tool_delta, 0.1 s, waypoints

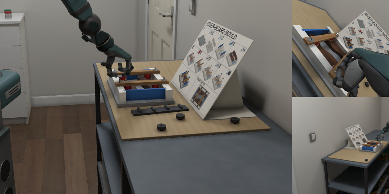R -88 441 1442, 0 100 0, 90 0 43, 7, tips 18 31 106, 18 61 107, 7 45 65. Base. Camera 1405, 1 34 94, 100 -2 0

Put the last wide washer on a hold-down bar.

R500500520500500500497t500500499i500497499m500500500
